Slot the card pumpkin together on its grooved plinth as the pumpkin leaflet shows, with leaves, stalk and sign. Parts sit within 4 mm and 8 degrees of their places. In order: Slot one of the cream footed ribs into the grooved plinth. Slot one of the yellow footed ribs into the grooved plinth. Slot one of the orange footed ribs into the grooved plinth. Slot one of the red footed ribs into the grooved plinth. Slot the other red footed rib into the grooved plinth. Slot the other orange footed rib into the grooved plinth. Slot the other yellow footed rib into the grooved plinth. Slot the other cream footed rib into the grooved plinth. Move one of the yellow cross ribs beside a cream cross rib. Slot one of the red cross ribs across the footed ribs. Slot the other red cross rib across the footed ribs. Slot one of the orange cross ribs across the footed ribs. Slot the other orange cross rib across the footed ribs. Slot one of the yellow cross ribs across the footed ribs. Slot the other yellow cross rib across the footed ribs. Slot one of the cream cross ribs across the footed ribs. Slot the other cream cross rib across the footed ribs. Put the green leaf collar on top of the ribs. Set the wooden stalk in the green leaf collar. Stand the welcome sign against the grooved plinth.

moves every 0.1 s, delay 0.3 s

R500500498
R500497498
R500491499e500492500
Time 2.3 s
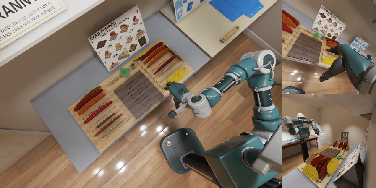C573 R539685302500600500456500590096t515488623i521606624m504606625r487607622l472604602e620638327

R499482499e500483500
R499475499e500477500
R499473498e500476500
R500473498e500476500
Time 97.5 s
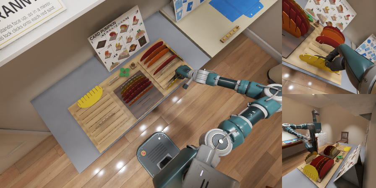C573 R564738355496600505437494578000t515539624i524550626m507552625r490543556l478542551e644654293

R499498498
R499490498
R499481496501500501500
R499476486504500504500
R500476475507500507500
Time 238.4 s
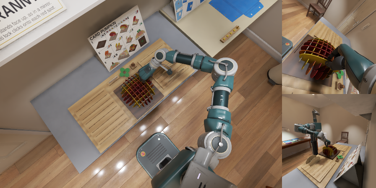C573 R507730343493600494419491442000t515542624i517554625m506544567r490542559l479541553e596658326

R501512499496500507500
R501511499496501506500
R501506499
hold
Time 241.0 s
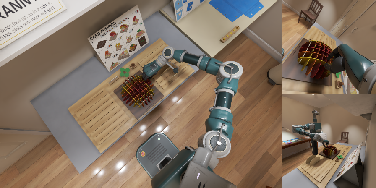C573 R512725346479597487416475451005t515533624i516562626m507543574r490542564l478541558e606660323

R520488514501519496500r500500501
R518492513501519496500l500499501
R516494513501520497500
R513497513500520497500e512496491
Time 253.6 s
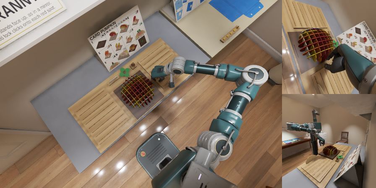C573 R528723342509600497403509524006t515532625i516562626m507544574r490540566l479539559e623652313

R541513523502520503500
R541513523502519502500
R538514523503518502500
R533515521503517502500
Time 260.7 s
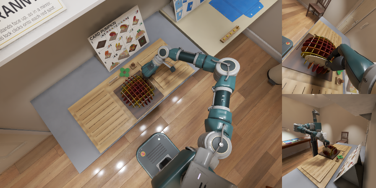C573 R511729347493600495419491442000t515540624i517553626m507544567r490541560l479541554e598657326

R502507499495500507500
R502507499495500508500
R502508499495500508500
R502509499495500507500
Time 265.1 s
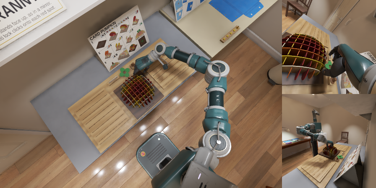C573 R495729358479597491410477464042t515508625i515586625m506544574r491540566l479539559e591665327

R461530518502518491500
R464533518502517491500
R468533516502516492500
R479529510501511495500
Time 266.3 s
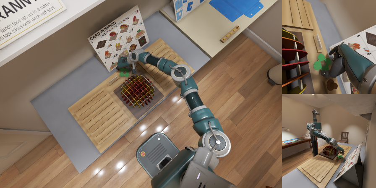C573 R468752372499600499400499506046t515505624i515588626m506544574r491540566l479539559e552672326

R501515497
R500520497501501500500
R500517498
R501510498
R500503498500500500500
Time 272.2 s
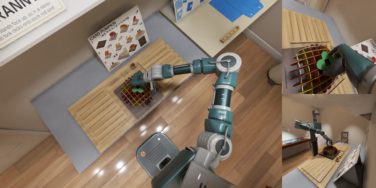C573 R494728332500600499400500506035t515512624i515579626m506544565r490542558l478541552e594647327

hold
R500502498
R500505498500501500500
R500508498
R500508498
R500506498
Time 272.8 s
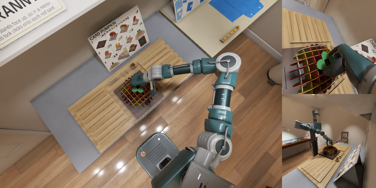C573 R494729332499600500400500506035t515512624i515579626m506544565r490542558l478541552e594647327

hold
hold
hold
Rt500504500i500497500
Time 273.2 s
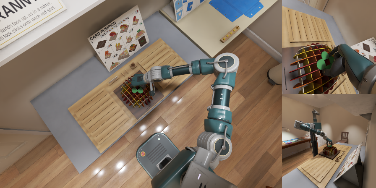C573 R494732332500600499400500507035t515512624i515579626m506544565r490542558l478541552e593649327

Rt500499500i500499500
Ri500501500
Rt500498500i500502500
Rt500498500i500503500
Rt500497500i500503500
Rt500497500i500504500m500500501r500500501l500500501
Rt500499500m500499505r500500502l500499504
R499496499m500500506r500497504l500499503
R499491498m500500506r500497504
R500484498t500501500m500500505r500498503l501498503
R500479498r500500502
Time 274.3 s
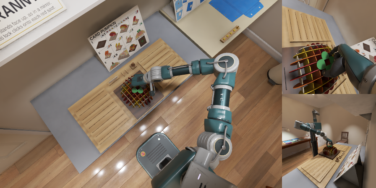C573 R494732332499600499400500507042t515507624i515585626m506544566r490542559l478541553e593649327

R500481499r500500502
R499490498l500500502
Rr500501501
Rr500501501
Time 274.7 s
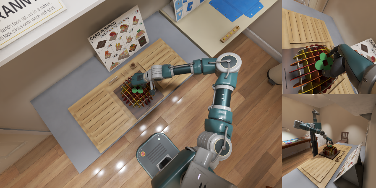C573 R494727332499600499400499507041t515508624i515585626m506543573r490539563l479538557e595647327

Rl500501501
R500500503t500505500i500496500r500501502
R499502512t500510500i500491500
R496504525t500511500i500490500e493502502
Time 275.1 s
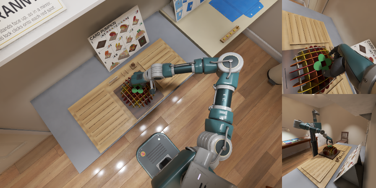C573 R494724332499600499400500507041t515508624i515585626m506543574r490540565l479538559e595646326

R494507537t500510500i500490500e487505504
R493509545t501502499i501496499r500500499
R492511549t500498500i500497500m500500501
R492513550t500502500i500498500
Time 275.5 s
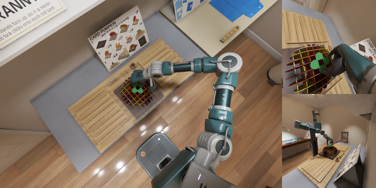C573 R493725337500600499400500507029t515516625i515578626m506543574r490540566l479539560e594647327

R490513551501500500500t500503500i500495500m500501500l500500499
R490515550t500501500i500498500r500500501l501500500
R489517550t500502500i500497500
R490519546t500501500i500501500e454526499
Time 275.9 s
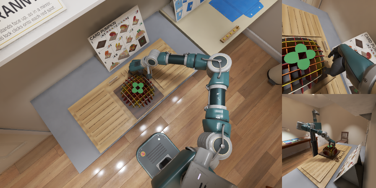C573 R490730357500600499400500507025t515519624i515573626m506543574r491540566l479539560e586653329

R492520541m500500501
R495519529
R498520514
R500514504
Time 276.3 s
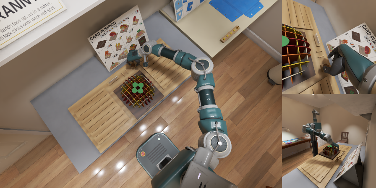C573 R485737378500600498400500507020t515522624i515570626m506544574r491540566l479539560e570664330

R501506499
hold
hold
R500499498
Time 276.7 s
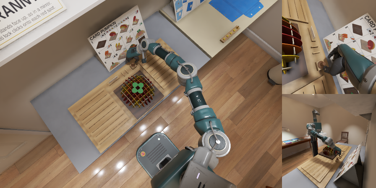C573 R484745386499600499400499507021t515522624i515571626m506544575r491540566l479539560e558672327

hold
hold
hold
hold
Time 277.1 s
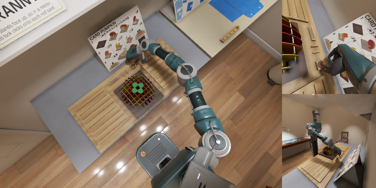C573 R484745387499600499400500507021t515522624i515571626m506544575r491540566l479539560e558672327

hold
R501498497
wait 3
R501506498
R501514497
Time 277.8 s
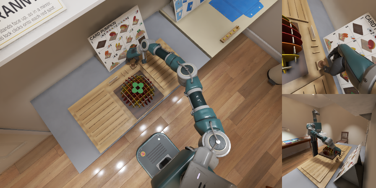C573 R484745386500600499400500507021t515522624i515571626m506544575r491540566l479539560e558672327

R501519497500499500500
R500516498
R501510497
hold
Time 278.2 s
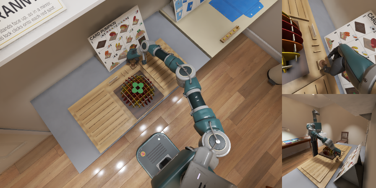C573 R484749386500600499400500507021t515522624i515571626m506544575r491540566l479539560e557674326

hold
hold
R500498497t500502500i500497500
Rt500504500i500495500
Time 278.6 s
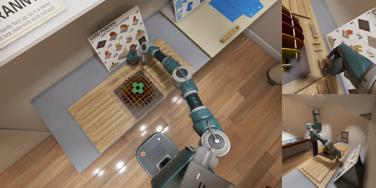C573 R484753386499600499400499506021t515522624i515571626m506544575r491540566l479539560e553677325

Rt500504500i500495500
Rt500504500i500494500
Rt500504500i500494500
Rt499504500i500494500
Rt499504500i500494500
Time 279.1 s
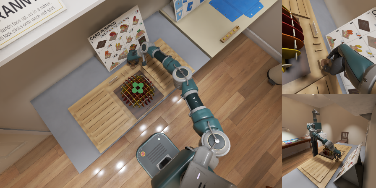C573 R484753386499600499400499506015t515525624i515567626m506544575r491540566l479539560e553677325

Rt500504500i501494500
Rt500504500i501494500
Rt500501500i500496499
Rt501505498i501493497m500500498r499500498l500500499
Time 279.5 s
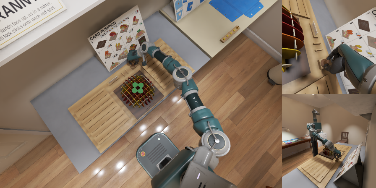C573 R484753386499600499400499506008t515530624i515561626m506544575r491540566l479539560e553677325

Rt501507498i501491497m500500497r499500497l500500497
Rt501509497
Rm500500497r500500497
Rt500509498i501491497m500500497r500500497l500500498
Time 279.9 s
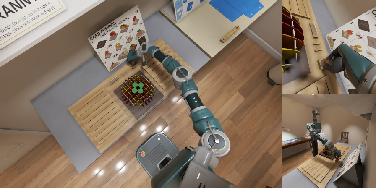C573 R484753386499600499400499506006t515530625i516558626m506544574r490540566l479539560e553677325

Rm500500497l500500498
Rt501508498m500500497r500500497l501501498
R501497497t501508498m500500497l501501498
R501489497
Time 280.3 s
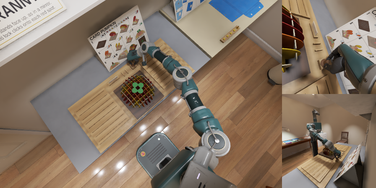C573 R484753386499600499400499506005t515531624i516558626m506544570r490540562l479539556e553677325

R501479496m500500497r500501498l500501498
R502466489e526474511
R503458479
R506456468
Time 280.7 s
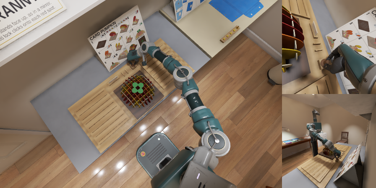C573 R484752386499600499400499506005t515531624i516558626m506544567r490540560l479540554e555676325

R507460460r500501499
R507464455
R507467452
R507471450e530472495
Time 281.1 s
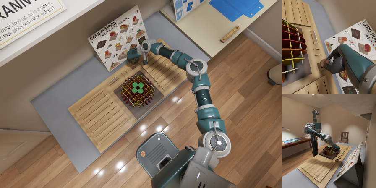C573 R486737380499600500400500506005t515531624i516558626m507544565r490541558l479541553e570663330

R508475448
R508481446
R508488445
R507493449
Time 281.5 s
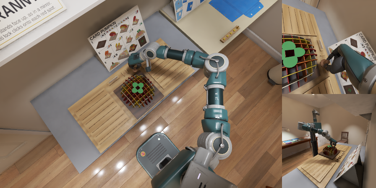C573 R489723361499600500400499506005t515531624i516558626m507544565r490542558l479541552e586651329

R506497455e513491495
R505502469
R502504482
R501504492
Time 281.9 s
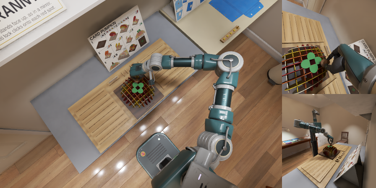C573 R493718340499600500400499506005t515531624i516558626m507544565r490542558l479541552e595645326

hold
R500500498
hold
hold
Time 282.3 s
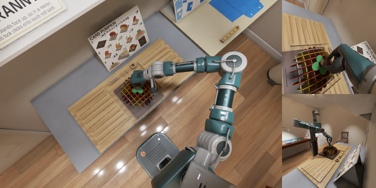C573 R494719332500600500400500506005t515531624i516558626m507544565r490542558l479541552e596643326

hold
hold
R499501499
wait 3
R500506498
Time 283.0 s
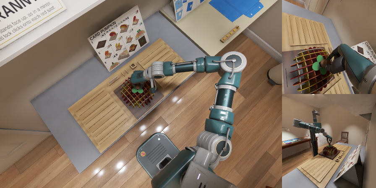C573 R494719332500600500400500506005t515531624i516558626m507544565r490542558l479541552e596643326

R500513499
R500516499
R500514499
R500508498
hold
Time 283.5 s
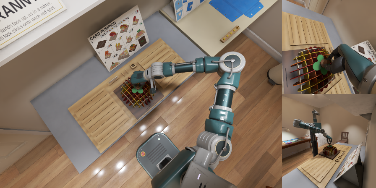C573 R494722332500600499400500506005t515531624i516558626m507544565r490542558l479541552e595644326

R500500498
hold
hold
Rt500504499i500496499
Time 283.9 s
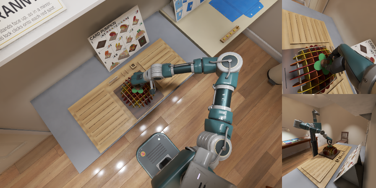C573 R494726332500600500400500506005t515531624i516558626m507544565r490542558l479541552e595646327

Rt500501500i500500501
Rt500499500i500501500
Rt500498500i500501499
Rt500497500i500502499
Rt500497500i499503500
Rt500495500i499508500m500499503r500500502l500499502
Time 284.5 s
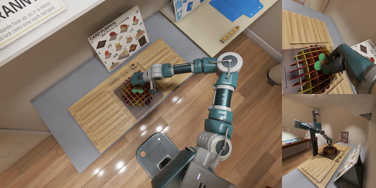C573 R494726332500600500400500506007t515530624i516559626m507544565r490542558l479541552e595646327

Rt500498500i499506500m500498504r500500504l501498503
Rt501501500m500499507r500499503l500498505
Rt500502500l500499504
R500495498m500501504r500500502l500500503
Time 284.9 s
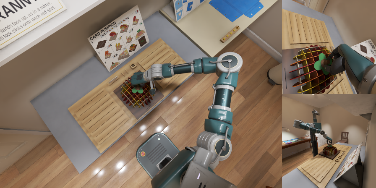C573 R494726332500600500400500506013t515525624i515564626m507544566r490542559l479540553e595646327

R499487498t500501500m500500502r500500502
R495479499500502500500m500501502l500500502
R488475501500505500500r500500502
R477480504500509500500e480488504
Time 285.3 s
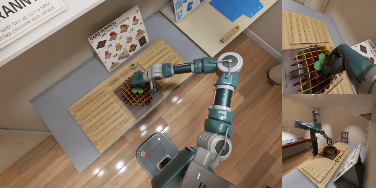C573 R494725332500600499400500506013t515527624i515567626m507543572r490541562l479539558e595646326

R465491508501513500500r500500502e466489507
R457504511501516500500e455495508
R455514514500517500500e450504507
R457520516500517500500r500499501e450508504
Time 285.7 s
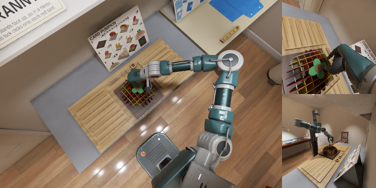C573 R488716333500600499401500515013t515527624i515567626m507544574r490541564l478539560e592642327

R460526517501517500500
R464531519501517500500
R468534521501518501500
R471536522501518501500
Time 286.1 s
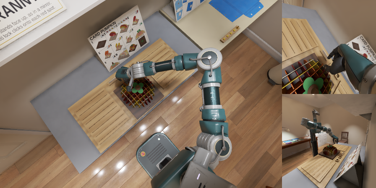C573 R470722340500600499407500538013t515527624i515567626m507544574r490540566l478539560e572642329

R473537522501519500500
R476535521501518500500e459528489
R479532519501516500500e461527487
R485526514501512500500e470524488
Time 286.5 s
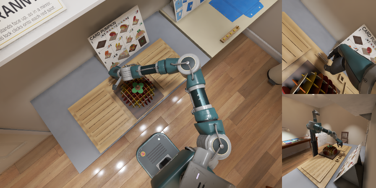C573 R456736348500600499419500559013t515527624i515567626m507544574r490540566l478539560e554651329

R493522508501507500500e482520491
R498514503
hold
hold
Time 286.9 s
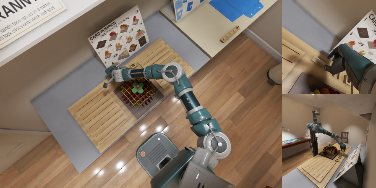C573 R448749355500600499433501574013t515527624i515567626m507544574r490540566l478539560e540662324

hold
hold
hold
R500507498500501500500t500505500i501493500
R500514498
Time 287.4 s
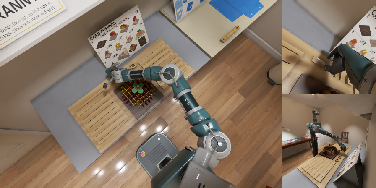C573 R448751356500600499434500575013t515527624i515567626m507544574r490540566l478539560e538664323

R500515497t500505500i501493500
R500509498t500505500i501493500
R501504499t500504500i501493500
R501501499t500504500i501493500
Rt500505500i501494499
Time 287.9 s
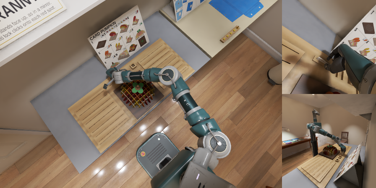C573 R448756356500600499434501575005t515532624i516560626m507544574r490540566l478539560e537667322

Rt500505500i500496499
Rt500505500
R500498498t500503499i500495499
R500490498t500506497i501492497m500500497r500500497l501500498
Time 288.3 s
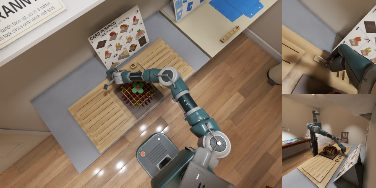C573 R448757356500600499434500575000t515537625i517553626m507544574r490540566l478539560e536668321

R500479497
R501465493501500500500t501509497i502492497m500500497r500500497l501501497e507475506
R501456485501500501500i501495499m500500497r500500497l501500497
R501455473502501501500m500500497
